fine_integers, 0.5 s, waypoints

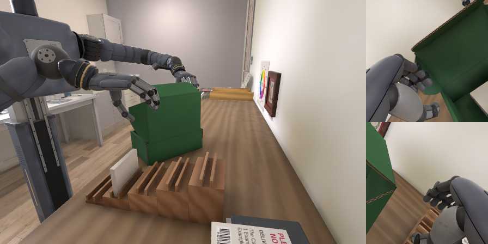R 566 -63 206, 34 30 -89, 79 43 44, 56, tips 15 11 124, 21 82 126, 4 83 125, -13 83 121, -28 85 109. L 552 246 186, 26 -34 -91, -69 59 -42, 30, tips 15 -24 125, 21 -69 125, 4 -68 126, -12 -70 122, -28 -70 109. Camera 859 -444 327, -40 86 -31, 91 41 -2
56640,-6267,20613,14555,25294,6578,5630,1527,1125,12412,2107,8232,12573,354,8278,12525,-1282,8282,12130,-2751,8496,10892,55222,24598,18593,-12246,27125,-6449,2956,1548,-2382,12457,2062,-6915,12541,382,-6762,12566,-1225,-6962,12179,-2754,-7044,10921

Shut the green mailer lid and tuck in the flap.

57553,-7779,20973,14041,25680,6643,5622,1533,1138,12414,2109,8208,12565,357,8284,12521,-1280,8300,12132,-2741,8494,10894,47448,20384,9956,-13965,27030,-2862,2363,1450,-2739,12458,2062,-6576,12544,383,-6638,12466,-1226,-6734,12179,-2756,-6923,10917
